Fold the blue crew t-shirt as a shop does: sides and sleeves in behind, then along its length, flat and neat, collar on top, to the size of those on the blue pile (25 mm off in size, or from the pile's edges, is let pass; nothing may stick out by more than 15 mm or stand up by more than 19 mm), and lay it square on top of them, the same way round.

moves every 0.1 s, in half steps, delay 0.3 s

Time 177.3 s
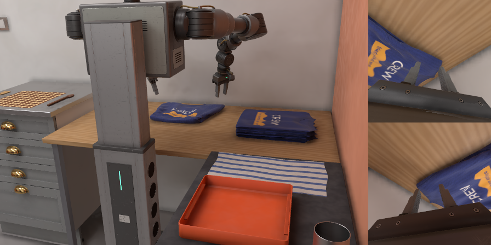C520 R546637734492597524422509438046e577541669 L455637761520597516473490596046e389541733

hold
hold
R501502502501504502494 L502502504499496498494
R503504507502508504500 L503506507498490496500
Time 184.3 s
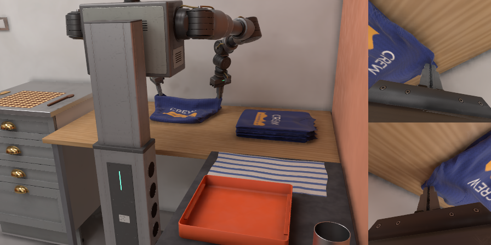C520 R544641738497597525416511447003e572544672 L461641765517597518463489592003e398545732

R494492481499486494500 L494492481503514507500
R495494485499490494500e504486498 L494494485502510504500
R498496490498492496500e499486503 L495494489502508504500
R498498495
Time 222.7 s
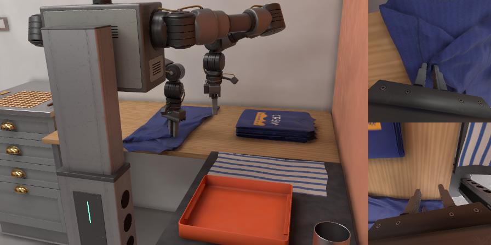C520 R528625619500600501495501400044e577529596 L482658642494600504426493567017e434560651

hold
L500498500500500500511
L502490499
L502480499
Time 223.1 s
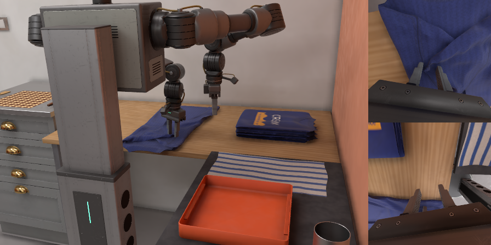C520 R528625619500600501495501400044e577529596 L482658642494600504426493567033e434560652

L502470499
L499460503500502500500
L494448507500506500500
L486438513499508498500
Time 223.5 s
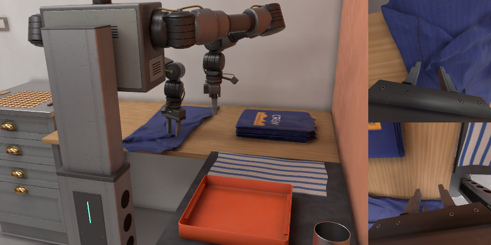C520 R528625619500600501495501400044e577529596 L482656642494600504426493567044e435559652

L475432517499512498500
L467432523497514499500e464438542
L458442525497516499500e461428541
L451456523497518499500e454442540
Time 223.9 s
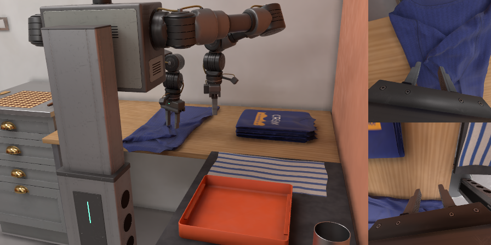C520 R528625619500600501495501400044e577529596 L481646643495600504428493569044e432552656

L441464525497520497500e440460543
L432468529495520498500
L421470534495522498500
L417474534496522500500
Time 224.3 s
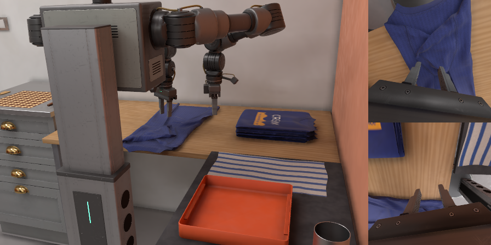C520 R528625619500600501495501400044e577529596 L473634648497600504437495577044e424539665

L414480533497522499500
L415484530497522499500
L416490528497524499500e412482523
L418494527498524501500e418482518
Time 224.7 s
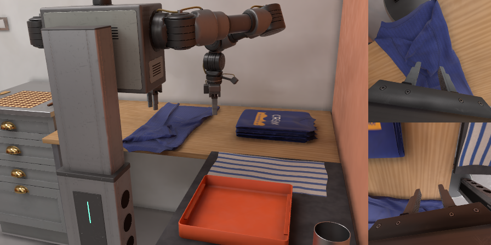C520 R528625619500600501495501400044e577530595 L457627655499600501449498586044e407534674

L418498527500524500500e422488510
L420500526500522500500e419490509
L422500525500522500500
L423498525501522502500
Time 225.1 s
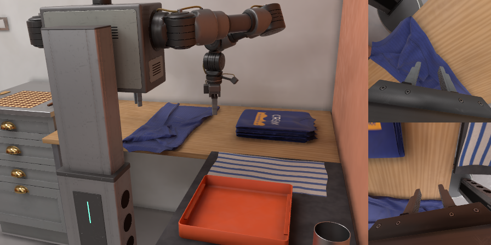C520 R528625619500600501495501400044e577530595 L438625662500600500467500594044e384529680

L428502520499522503500
L437500521500520500500
L447500519500516500500
L456500515500512500500
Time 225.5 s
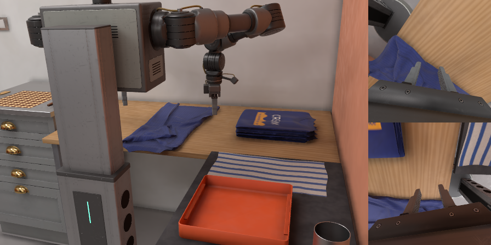C520 R528625619500600501495501400044e577529596 L423625666500600500481500598044e371528680

L465498511500510500500
L475500507500508500500
L486500504
hold
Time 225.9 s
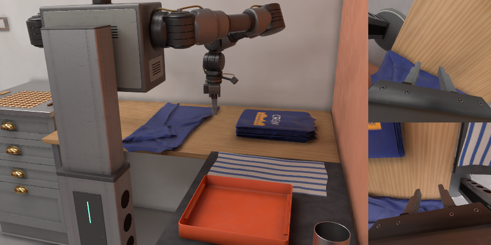C520 R528625619500600501495501400044e577529596 L412625670500600500493500600044e359528679

hold
hold
B503500500
B513500500
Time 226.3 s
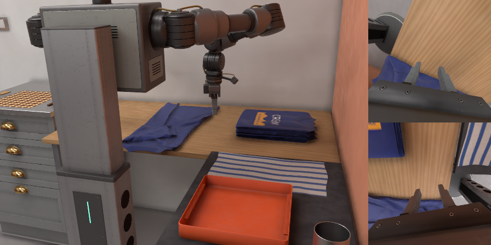C520 R528625619500600501495501400044e577529596 L408625671500600500496500600044e355528679

B527500500
B540500500
B550500499
B558500499
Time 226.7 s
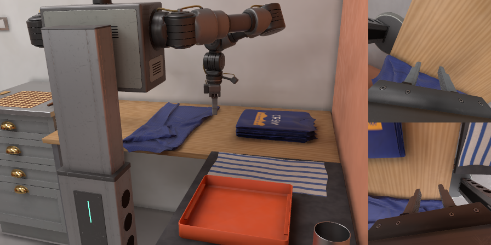C520 R528624620500600501495501400044e578529597 L409624672500600500496500600044e356528681

B563500499
B564500499
B561500499
B556500500
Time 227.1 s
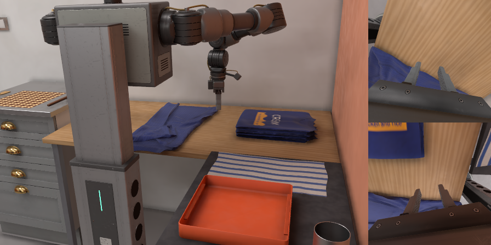C520 R535625640500600501495501400044e584529616 L415625692500600500496500600044e362528700

B546500500
B535500500
B521500500
hold
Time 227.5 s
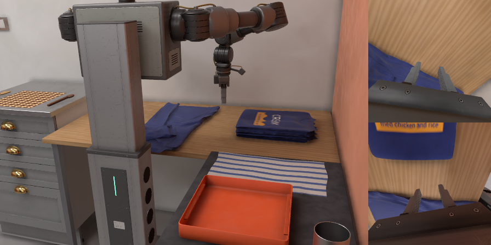C520 R543625665500600500495500400044e592529641 L423625717500600500496500600044e370528724

hold
hold
hold
hold
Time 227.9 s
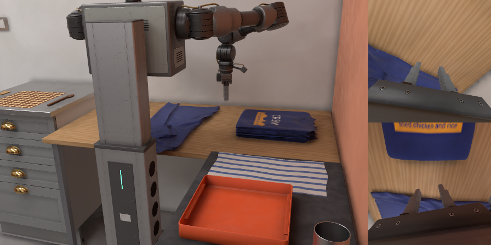C520 R546625675500600500495500400044e595529650 L427625727499600499497501600044e373528734

R501502513500502500500 L507504510
R498502520503504501500 L512502512501502497500
R497504532505504502500 L521504519505504496500
R496506541506506504500 L526506526505504496500
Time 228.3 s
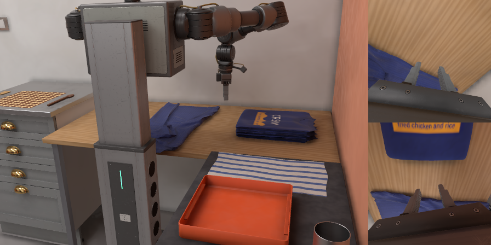C520 R546625674500600501495501400044e595529650 L426625726500600500496500600044e374528734

R496508556506508504500 L533508536504504494500
R497510569509510505500 L542510545506504493500
R495512574509510505500 L545512548508506492500
R494514572509512505500 L544512546508506492500
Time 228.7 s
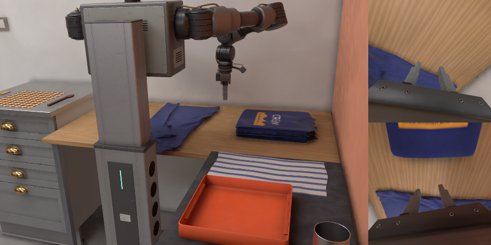C520 R545626680499600503492503400044e594530651 L430626730502600502499498600044e375529734

R494512572509512505500e484510522 L544512546508506492500
R494512572511512506500e485510520 L544514546509506492500
R494514572511510504500e482510523 L544516546509506490500
R494518572509510505500 L543518544507504490500
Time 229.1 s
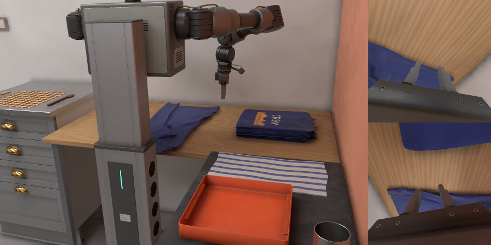C520 R545628695496600509484508402044e591533655 L439628739507600506502494600044e380531735

R495516574509512505500 L545516548508504492500
R496518571509512505500 L544518546508506492500e533514501
R494520572511510504500 L546518545508506492500e535516500
R496520571511510506500 L546520545508506492500e534516498
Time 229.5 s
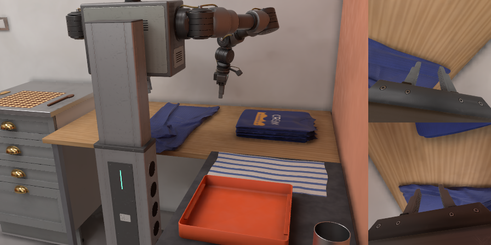C520 R543631710493598516476514404044e587536661 L448631749513599510505489599044e385535735

R496520571511512506500 L544520546508506492500
R494522572509512505500 L544522546508506492500
R494524572509510505500 L543524544507506490500
R494522572511510504500 L542522545507506490500
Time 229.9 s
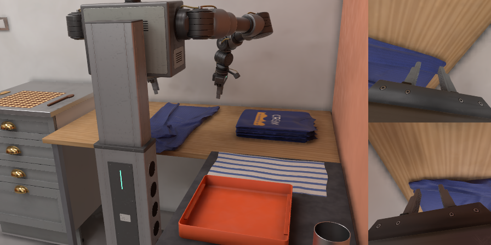C520 R542635725491597523468519407044e582540666 L458635759519597515509484598044e393538735

R496520561508510503500 L537520540508504492500
R497516549508508503500 L531516532507502495500
R498512536505506502500 L523512523505502496500
R498508525505504502500 L517508514503502497500
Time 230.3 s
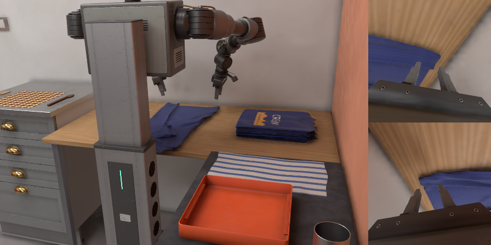C520 R541640741489595529460523411044e575546671 L467640768525595518512479597044e400544734

R499504513503502501500 L508504508
L501502502502500499500
L500498500
R500498500
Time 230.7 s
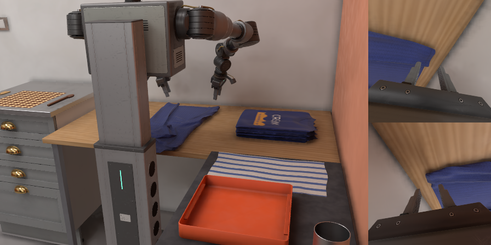C520 R541643749489594534455525414044e570550675 L472643774529594520513475596044e406547733

hold
hold
R499500498501508502496 L497502499499494498496
R499502498499516503500 L497504499497486497500
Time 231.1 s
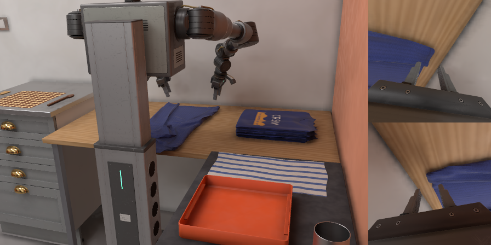C520 R541643749489593534455526414044e570550675 L473643774529593521513474596044e406547733

R501504497498524505500e501502497 L497504499494476496500
R501504497497528508500 L497504499494470496500
R503506497497532508500 L494504501494468496500
R502506495499534507500 L496504500495468493500
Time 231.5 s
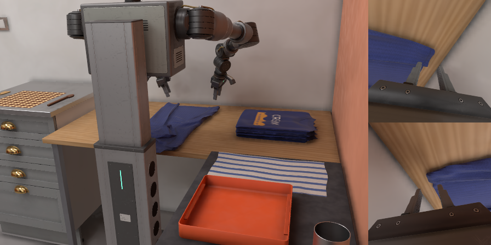C520 R541643749490593534450525417040e570551674 L472644774529593521508475597040e405548733

R502506495500534509500 L496506500495466493500e497508499
R502506495498534510500 L495508498493466494500
R501506497497534508500 L496506500493466494500
R500508496499534507500 L494508501494466496500
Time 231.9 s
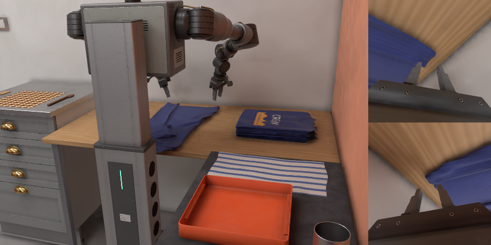C520 R541645749492593535432521430040e570553674 L472644774527593524486480597040e404551732

R501508497499532507500 L496508500493468494500
R503508497498532510500 L495508498493468494500
R502508495498534510500 L496508500493466494500
R500508496499534507500 L496508500494466496500
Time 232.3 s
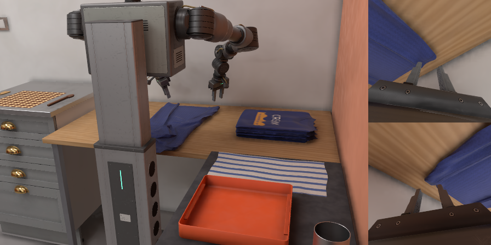C520 R542646748495593535415515449040e570556673 L471646774525593526461485591040e404553732

R500510496499534507500 L495510498494466496500
R500510496497534508500e494508501 L496508500495466493500
R502510495497532508500 L495510498493468494500
R503508497499532507500 L495512498493468494500
